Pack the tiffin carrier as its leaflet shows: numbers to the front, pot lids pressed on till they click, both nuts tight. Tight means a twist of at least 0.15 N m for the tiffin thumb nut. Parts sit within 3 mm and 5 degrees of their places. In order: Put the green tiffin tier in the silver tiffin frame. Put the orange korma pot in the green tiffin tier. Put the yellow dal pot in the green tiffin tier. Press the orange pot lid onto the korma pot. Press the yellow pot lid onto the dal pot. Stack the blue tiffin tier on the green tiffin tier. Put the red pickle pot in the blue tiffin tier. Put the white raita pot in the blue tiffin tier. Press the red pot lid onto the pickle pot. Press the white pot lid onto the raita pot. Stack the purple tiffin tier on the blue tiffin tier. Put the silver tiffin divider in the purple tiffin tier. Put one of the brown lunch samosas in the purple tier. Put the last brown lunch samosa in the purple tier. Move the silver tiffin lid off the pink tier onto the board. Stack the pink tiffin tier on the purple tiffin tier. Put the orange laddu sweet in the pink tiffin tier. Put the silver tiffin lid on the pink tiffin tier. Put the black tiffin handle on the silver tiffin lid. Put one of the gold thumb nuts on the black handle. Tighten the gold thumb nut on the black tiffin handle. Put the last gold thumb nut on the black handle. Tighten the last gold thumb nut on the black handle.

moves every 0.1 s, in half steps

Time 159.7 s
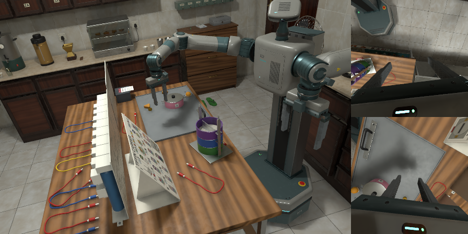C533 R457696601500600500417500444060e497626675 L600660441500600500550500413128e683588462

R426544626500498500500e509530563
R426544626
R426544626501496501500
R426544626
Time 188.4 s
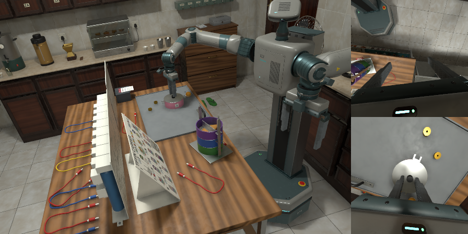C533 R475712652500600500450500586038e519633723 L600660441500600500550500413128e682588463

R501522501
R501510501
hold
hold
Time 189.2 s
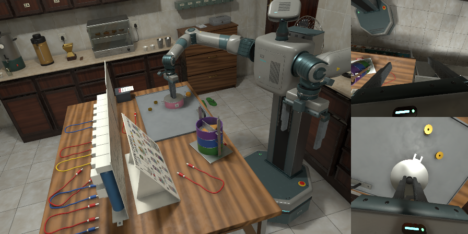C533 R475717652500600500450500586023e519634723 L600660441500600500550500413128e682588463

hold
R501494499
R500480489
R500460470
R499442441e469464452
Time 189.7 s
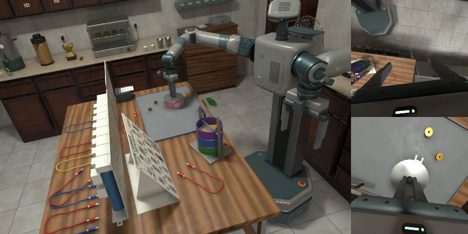C533 R475713649500600500450500586023e518633722 L600660441500600500550500413128e682588463

R499434411500498500500
R497442382500496500500
R498460365
R497496361500496500500
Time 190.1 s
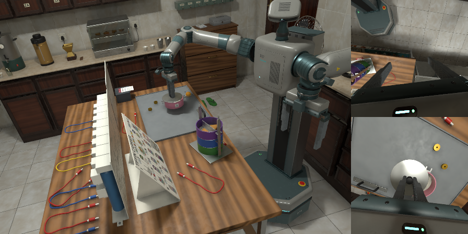C533 R474706634500600501448500586023e510627710 L600660441500600500550500413128e682588463

R498532363e442492379
R497568380499496501500e449510386
R498594398
R500600421
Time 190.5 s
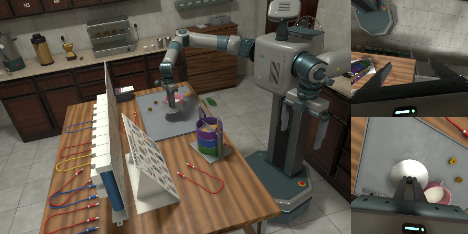C533 R473716611500600501447499585023e502627691 L600660441500600500550500413128e682588463

R499594441497498500500
R500576462
R501556480
R502534490
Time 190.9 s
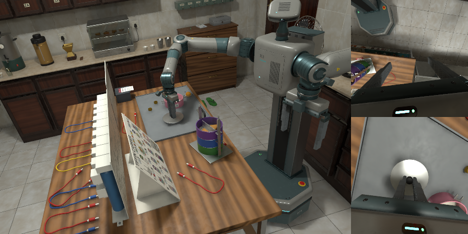C533 R473728605501600500446500584023e498633682 L600660441500600500550500413128e683588463

hold
hold
hold
hold
R501500501500500500510
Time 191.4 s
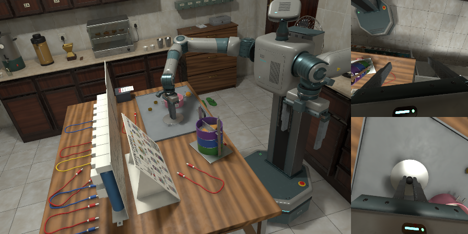C533 R473729604500600500446500584023e498634681 L600660441500600500550500413128e683588463

hold
hold
hold
R503494503
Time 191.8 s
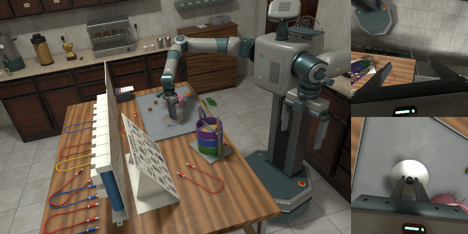C533 R473729604500600500446500584033e498634681 L600660441500600500550500413128e683588463

R503470506
R504440513500502500500
R509412536500508500500e517454542
R515400563500514500500
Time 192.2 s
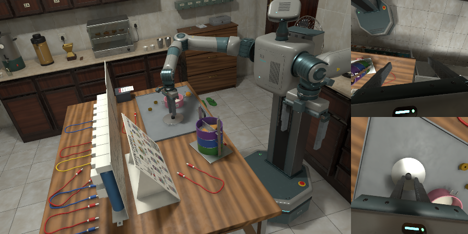C533 R474720607500600500448500585033e499631684 L600660441500600500550500413128e683588463

R522410594500522500500
R527430617500526500500
R529454628500528500500
R530474623501528499500
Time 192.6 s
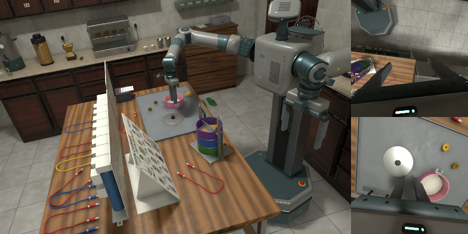C533 R477710622499600500459500591033e506626702 L600660441500600500550500413128e683588463

R523494596501522499500
R516506567501516499500
R510510537
hold
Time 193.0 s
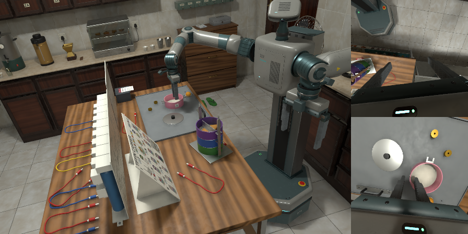C533 R480710635500600500468500595033e512629713 L600660441500600500550500413128e682588463

hold
hold
hold
R501516501500500500486
R501536501
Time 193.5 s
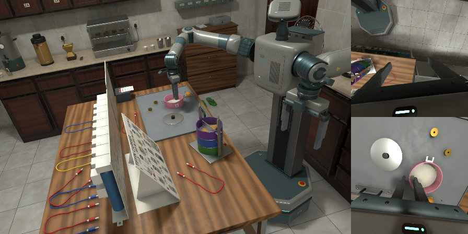C533 R480711636500600500469500595019e512629714 L600660441500600500550500413128e682588463

R500556503e493512493
R500564503
R503558503
R503546503
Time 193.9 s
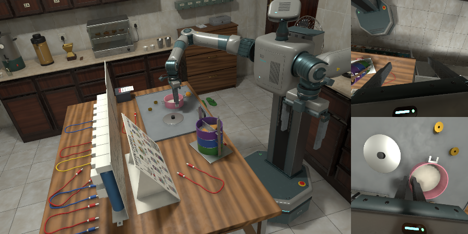C533 R480721636500600500469500595019e511632713 L600660441500600500550500413128e682588463

R501526501
hold
hold
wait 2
R503498500500500500481
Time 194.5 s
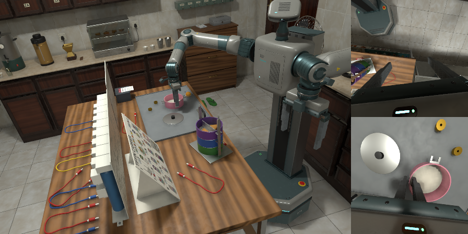C533 R480724636500600500469500595019e511633712 L600660441500600500550500413128e682588463

hold
hold
hold
R503486497
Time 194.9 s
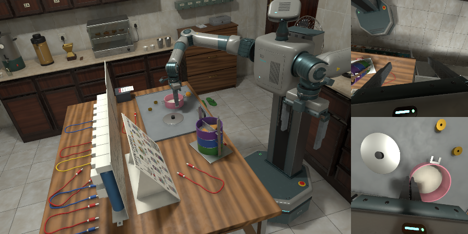C533 R480724636500600500469500595004e511633712 L600660441500600500550500413128e682588463

R507466490500496500500
R517440471500486500500
R532418449500474500500
R544404427500464500500
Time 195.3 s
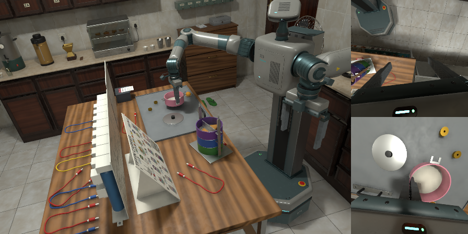C533 R483715631500600500461500592004e510630711 L600660441500600500550500413128e682588463

R551396414500456500500e477442440
R554394409500454500500
R556394407500452500500
R556394407500452500500
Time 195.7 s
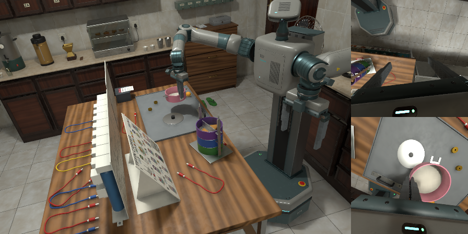C533 R491698616500600500439500579004e507621701 L600660441500600500550500413128e682588463

R557394409500452500500
R556392407500452500500
R557392406500454500500e489432406
R557394406501454499500e494432402
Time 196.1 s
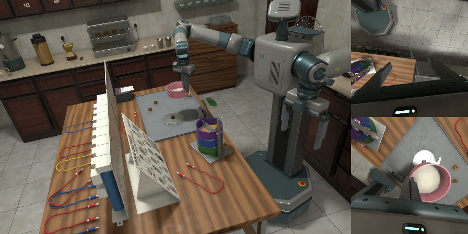C533 R500681601500600500420500560004e504611688 L600660441500600500550500413128e682588463

R557394406500452500500e499432402
R556394407500452500500
R556392407500452500500
R556396407500452500500
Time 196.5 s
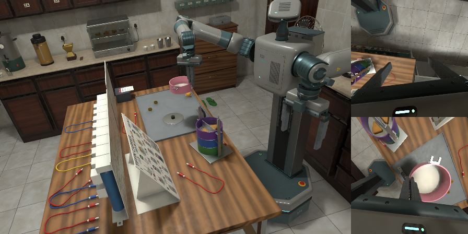C533 R509664586500600500407500537004e505601673 L600660441500600500550500413128e682588463

R557400406500452500500
R559420404500452500500
R560446403500450500500e514468392
R560470400499448501500e512480390
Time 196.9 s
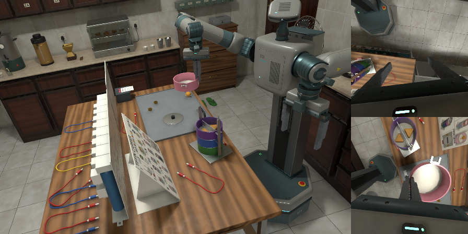C533 R518652570500600501401500511004e507593656 L600660441500600500550500413128e682588463

R562486399499448501500e514488389
R562494399497448500500e514498389
R562498399499448499500e517504386
R560498397499448499500
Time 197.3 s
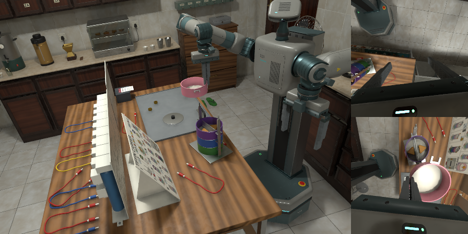C533 R527652553501600501402501481004e509592638 L600660441500600500550500413128e682588463

R559498399499448501500
R559508402499450501500
R557526409499454501500
R545554428499464501500
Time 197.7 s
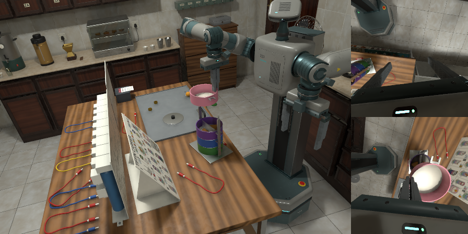C533 R537654537500600501410501455004e513594620 L600660441500600500550500413128e682588463

R528582457497476500500
R513592482
R506580497e486540488
R503554503
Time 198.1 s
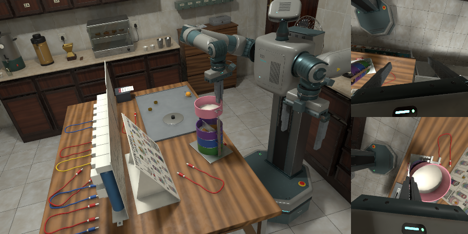C533 R539666533501600500414501449004e512601614 L600660441500600500550500413128e682588463

hold
R501510501
hold
hold
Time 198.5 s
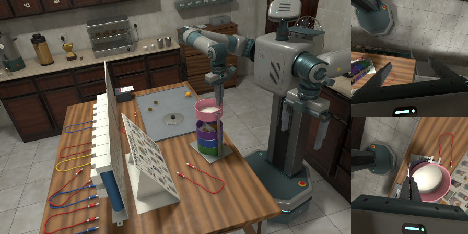C533 R539670533501600500414501449004e512603614 L600660441500600500550500413128e683588463

hold
hold
hold
R503496506
R501496507
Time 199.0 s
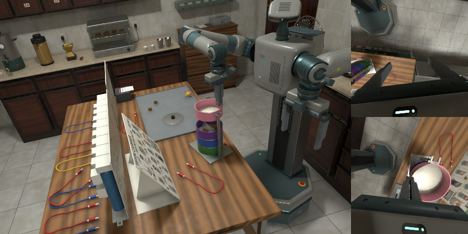C533 R539670533501600500414501449004e512603614 L600660441500600500550500413128e682588463

hold
hold
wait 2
R500508500
R500518500500498503500
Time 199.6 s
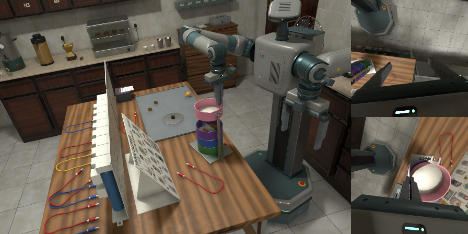C533 R539670533501600500414500449004e511603614 L600660441500600500550500413128e682588463

R499528501
R500532503
R500536503
R500538503
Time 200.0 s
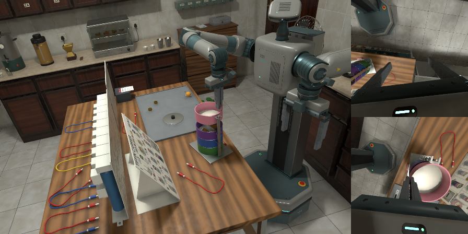C533 R539675533500600500415500448004e511605613 L600660441500600500550500413128e682588463

R501544501
R503548503
R501546504
R500534503
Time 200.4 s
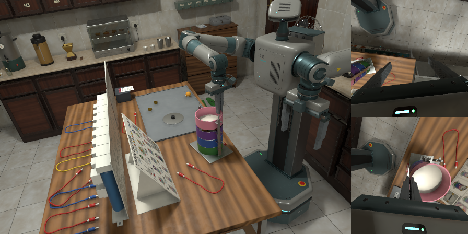C533 R539683533500600500415500448004e509610613 L600660441500600500550500413128e682588463

R500520503
hold
hold
hold
hold
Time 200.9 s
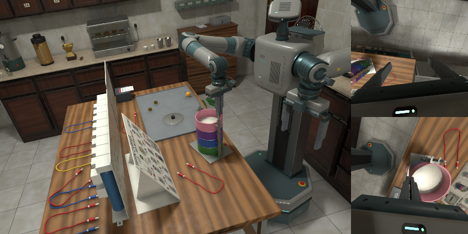C533 R539686533500600500415500448004e509611612 L600660441500600500550500413128e682588463

R501502504501500499540
R501502504500500500540
R501502504500500500540
R501498501500500500511
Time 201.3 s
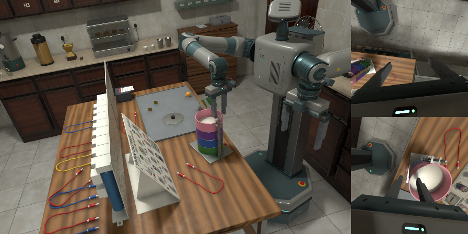C533 R539686533500600500415500448051e509612612 L600660441500600500550500413128e682588463

hold
hold
R501482504
R501454504
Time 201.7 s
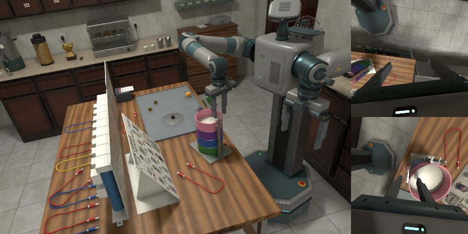C533 R539685533500600501415500448051e509611612 L600660441500600500550500413128e682588463

R495432524499498501500
R488430558500494500500
R477446595500488500500
R469466625500484500500e465486618
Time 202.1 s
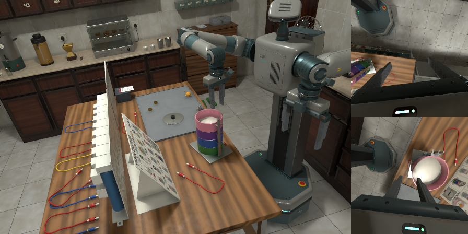C533 R536675542500600500417500445051e508606620 L600660441500600500550500413128e682588463

R464484643499482499500e464496632
R463494649500482500500
R465498650501482499500
R465498650501482499500
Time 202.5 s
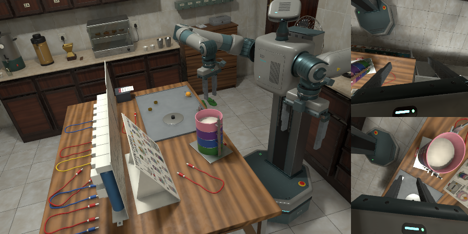C533 R530674565500600499423499437051e502606642 L600660441500600500550500413128e682588463

R463500652501482499500
R465502653501482499500e496524651
R463512652503482500500
R466524649503482500500
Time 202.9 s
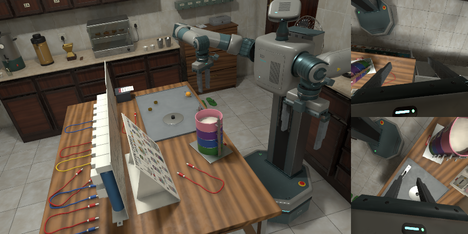C533 R525674585500600499428499430051e500610667 L600660441500600500550500413128e683588463

R466538646503482500500
R467550643501482499500e524558647
R465554642501482499500
R467556640501482499500
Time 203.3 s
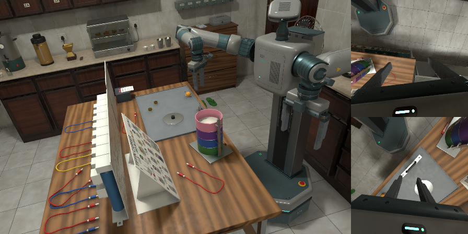C533 R518682611500600499437500422051e504619692 L600660441500600500550500413128e682588463

R468556639501482501500
R468558639501482501500
R468556639501484501500
R467556640503484500500
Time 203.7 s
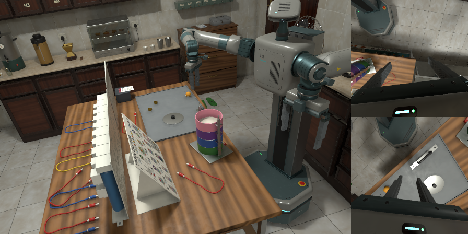C533 R513692633500600499445500417051e513630715 L600660441500600500550500413128e682588463

R468556639503484500500
R468556639501482501500
R468556639501482501500
R467556637501482501500
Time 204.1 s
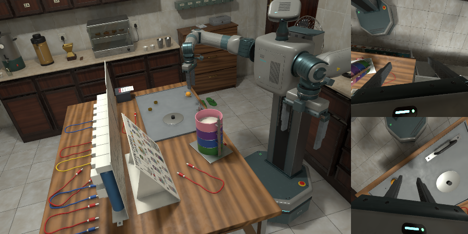C533 R507701655500600500453500412051e529639735 L600660441500600500550500413128e682588463

R467554635501484501500
R470554626501484501500
R476552604501488501500
R485548572501492501500
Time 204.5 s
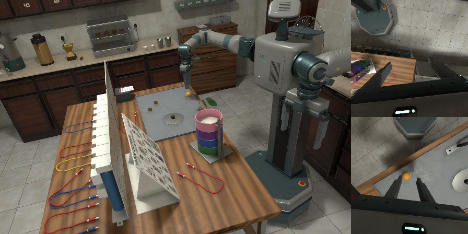C533 R502710674500600500461500408051e544643747 L600660441500600500550500413128e682588463

R493536539
R498522518
hold
hold
